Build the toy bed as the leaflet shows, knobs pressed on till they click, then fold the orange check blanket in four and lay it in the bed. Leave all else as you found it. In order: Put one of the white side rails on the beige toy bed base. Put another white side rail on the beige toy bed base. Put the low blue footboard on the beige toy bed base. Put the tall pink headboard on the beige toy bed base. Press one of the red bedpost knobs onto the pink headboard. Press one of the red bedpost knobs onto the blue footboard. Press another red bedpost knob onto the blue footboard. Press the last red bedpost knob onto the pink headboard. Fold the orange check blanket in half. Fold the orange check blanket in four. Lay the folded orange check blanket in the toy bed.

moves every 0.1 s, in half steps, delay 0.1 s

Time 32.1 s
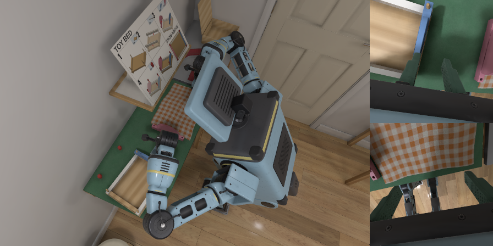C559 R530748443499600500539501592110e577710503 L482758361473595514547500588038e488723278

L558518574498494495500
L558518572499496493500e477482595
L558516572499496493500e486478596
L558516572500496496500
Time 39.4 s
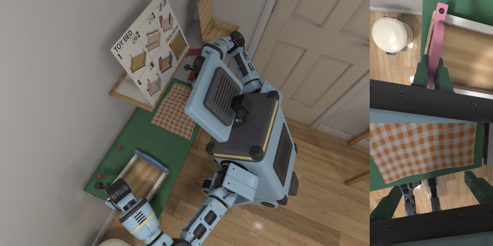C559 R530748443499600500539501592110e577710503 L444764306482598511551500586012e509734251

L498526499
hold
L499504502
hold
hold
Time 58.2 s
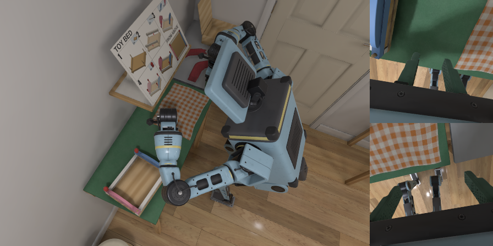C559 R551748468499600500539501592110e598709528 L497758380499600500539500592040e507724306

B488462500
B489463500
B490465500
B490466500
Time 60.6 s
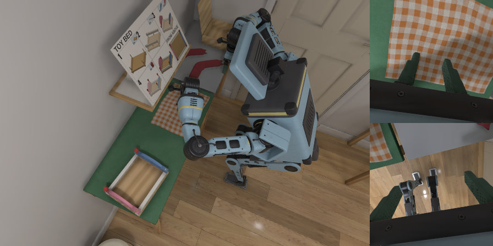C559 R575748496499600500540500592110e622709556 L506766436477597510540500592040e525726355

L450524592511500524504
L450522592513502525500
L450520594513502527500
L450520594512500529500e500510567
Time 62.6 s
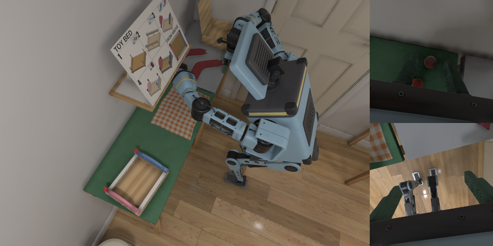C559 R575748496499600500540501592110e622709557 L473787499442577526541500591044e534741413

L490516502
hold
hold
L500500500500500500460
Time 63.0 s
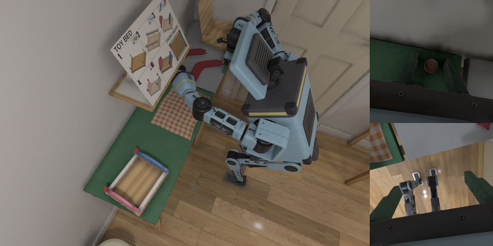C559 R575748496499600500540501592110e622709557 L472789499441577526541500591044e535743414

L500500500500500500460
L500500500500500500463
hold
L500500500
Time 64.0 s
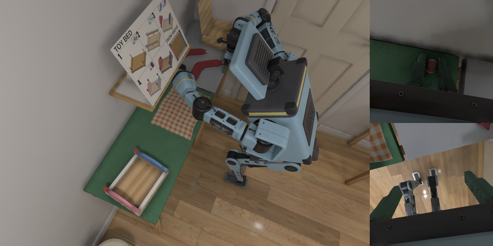C559 R575748496499600500540501592110e622709557 L473787500441577526541500591020e535742414

L582442522e495460496
L581446497e485456474
L559458453
L535472417
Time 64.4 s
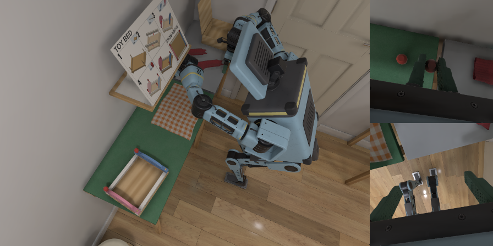C559 R575748497499600500540501592110e622709557 L490775502441576527541500591020e534734412

L514484395
L505490391e464490389
L501492390e473486389
L499494389
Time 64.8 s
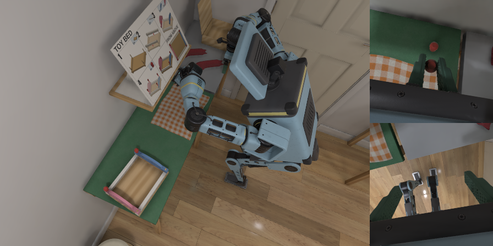C559 R575748496499600500539501592110e622709557 L493772480441576527541500591020e525731391

L499494389
L499496389
L499494389e504498393
L499494389e512492388
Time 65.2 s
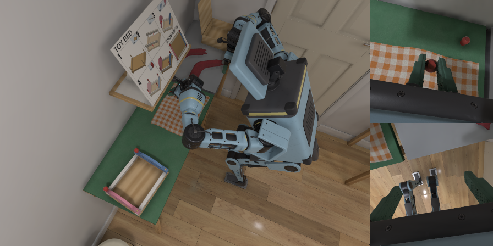C559 R575748496499600500540501592110e622709557 L493770457441576527541500591020e523730367

L501494390
L501494390
L500494392
L500492392
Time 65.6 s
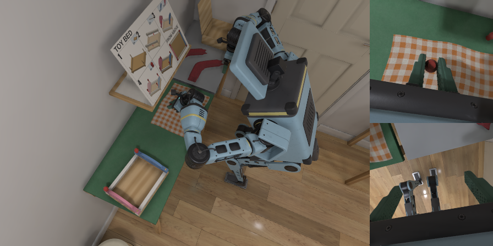C559 R575748496499600500540501592110e622709557 L494768433441576526541500591020e527730344

L500492392e552500398
L500492392
L502492392
L502494392
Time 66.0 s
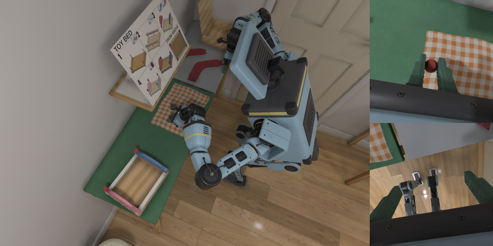C559 R575748496499600500540501592110e622709557 L494766407441577526541500591020e542732316

L500494392
L500494392
L498494391
L498494393
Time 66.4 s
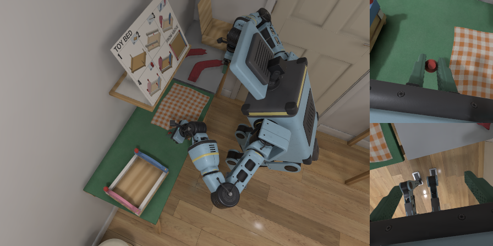C559 R575748496499600500540501592110e622709557 L494765386441577526541500591020e555734303

L496494392
L493494393e581516458
L491494392e572518469
L492494395e565516475
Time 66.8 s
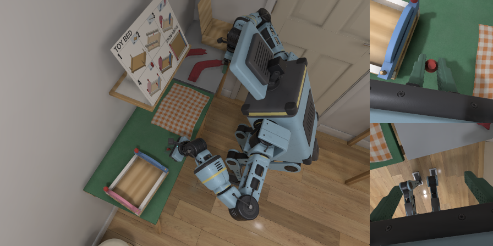C559 R575748496499600500540501592110e622710557 L492764360441577526541500591020e577738291

L494504406e555514482
L494514426e542512487
L496512457
hold
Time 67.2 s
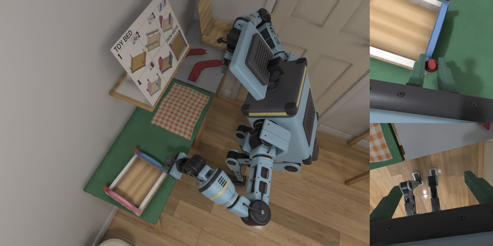C559 R575748496499600500540501592110e622710557 L491765344441576526541500591020e586740288

hold
hold
L497502503
L494504504
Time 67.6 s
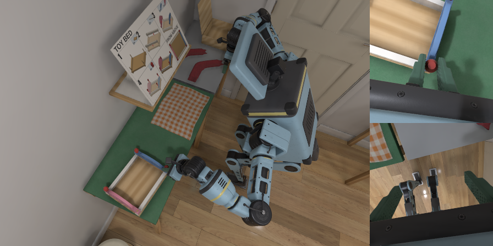C559 R575748496499600500540501592110e622710557 L491765344441577526541500591020e587741288

L495508502
L497512501
L499510502
L499506502
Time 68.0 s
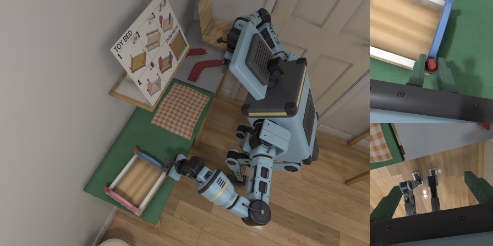C559 R575748496499600500540501592110e622710557 L490767344441577526541500591020e586740288

L497504501
L497504501
L500508500
L500510500
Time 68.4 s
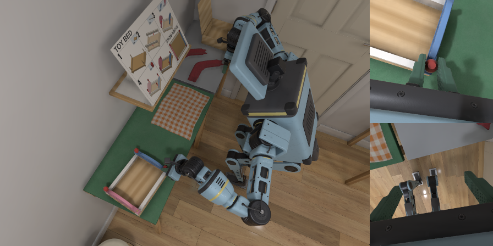C559 R575748496499600500540501592110e622710557 L490768345441577526541500591020e586740288

L500510500
hold
hold
hold
L502508501
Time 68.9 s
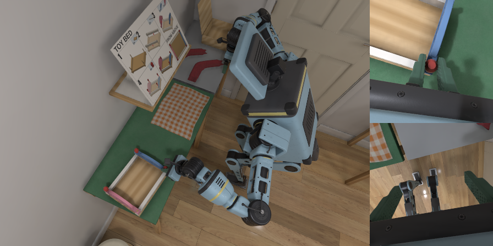C559 R575748496499600500540501592110e622710557 L490769345441577526541500591020e586740288

L502514501
L500518500
L500524500
hold
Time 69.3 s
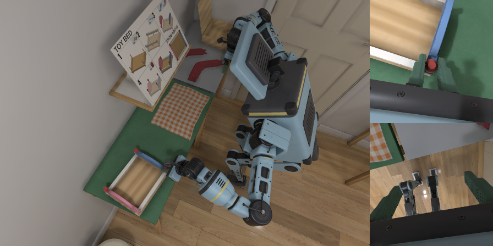C559 R576748496499600500539501592110e622710557 L490770345440575526541501591020e587740288

L502524501
hold
hold
L499504502
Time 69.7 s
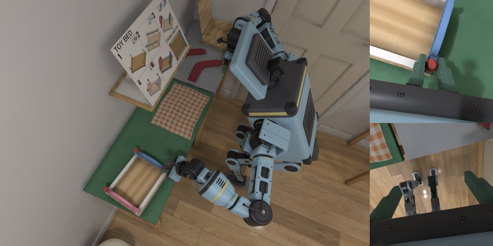C559 R575748496499600500540501592110e622710557 L490771344440575526541501591021e588740288

L499494502
L501492503
hold
L502492501
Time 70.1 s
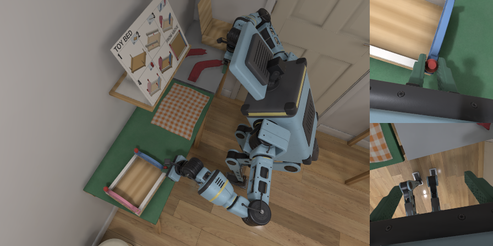C559 R575748496499600500540501592110e622710557 L490771345441577526541500591020e586740288

hold
hold
L500498500
L500502500499502502520
hold
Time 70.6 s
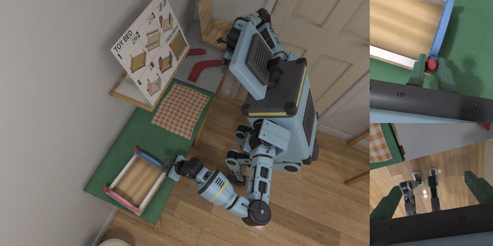C559 R575748496499600500540501592110e622710557 L490771345442577526541500591020e587740288

L503502499500500500500
hold
L500498500
L500478500
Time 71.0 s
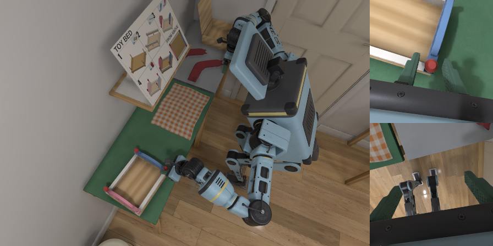C559 R575748496499600500540501592110e622710557 L490771345441576526541500591040e587740288

L497454501
L483434510499500497500
L469424526498500495504
L470440557498500495500
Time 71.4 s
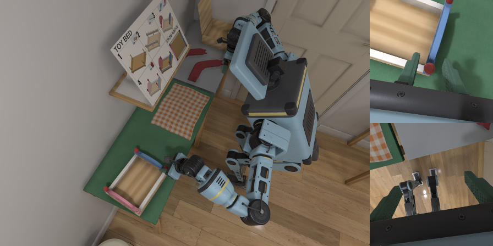C559 R575748496499600500540501592110e622710557 L488759346442577526541500591040e579738290

L480466583498498495500
L489492597
L497510601
L501520600e441488538
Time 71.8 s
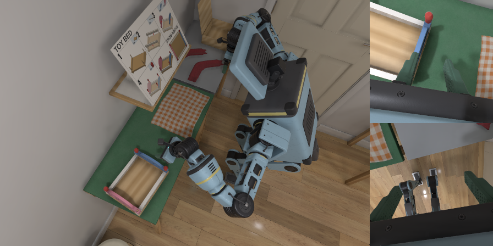C559 R575748496499600500540501592110e622710557 L484754364444579525541500591044e563735298

Re502498501 L503522601499500497500e439484542
L503522601e437484547
L503520601e436488553
L503522601e438490561
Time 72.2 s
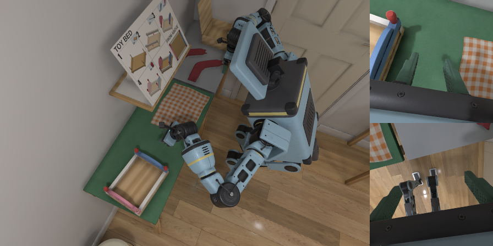C559 R575748496499600500539500592110e622709557 L484758386445580524540500592044e550732308

L503520601501502498500e437488567
L501520600
L501520600500500500500
L501522600498500499500
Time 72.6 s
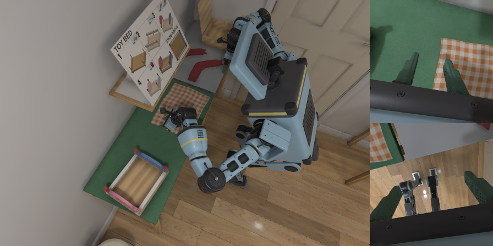C559 R575748496499600500540500592110e622709556 L485763408446581524541500591044e537730324

L499522600499500497500
L499522601e458496589
L499522601499500497500e464492596
L497520601
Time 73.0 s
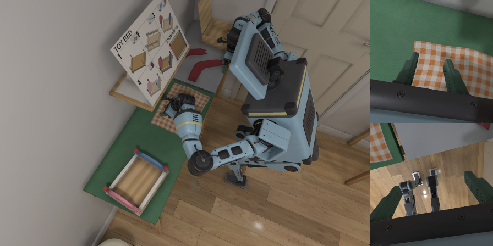C559 R575748496499600500540500592110e622709556 L485768430447582523541500591044e527730343

L497522601
L497526599499500497500
L497522599e489502599
L497520601501500498500
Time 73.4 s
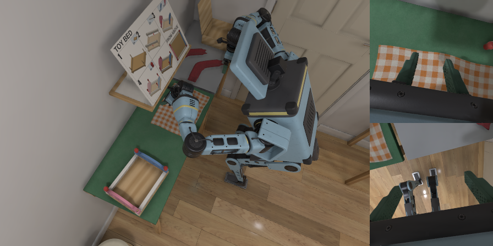C559 R575748496500600500539500592110e622709557 L484772449449583522540500591044e523731360

L497520601501500498500
L497522601499500497500
L497522599
L497522599e524512603
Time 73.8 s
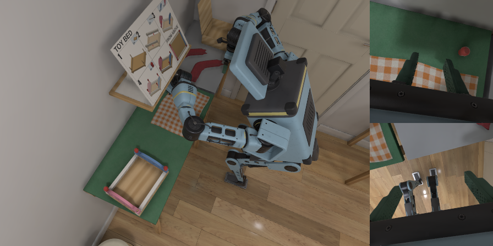C559 R575748496499600500540500592110e622709556 L484778473451584521540500592044e524734388

L496520592501502498500e529508601
L497514558
L499504519500500500500
hold
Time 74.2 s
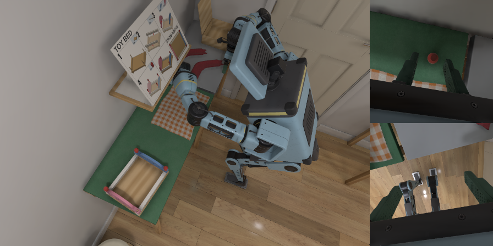C559 R575748497499600500540501592110e622709556 L484781489452585521541500591044e529735402

hold
hold
hold
L495520507
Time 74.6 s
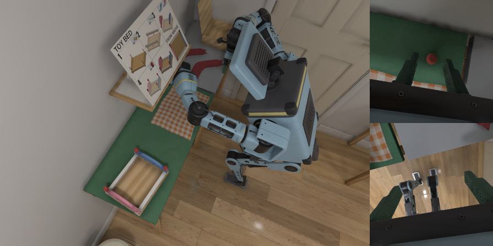C559 R575748496499600500540501592110e622709557 L483781489452585521540500592044e529735402

L491540511
L489544511
L488532508
L492518503
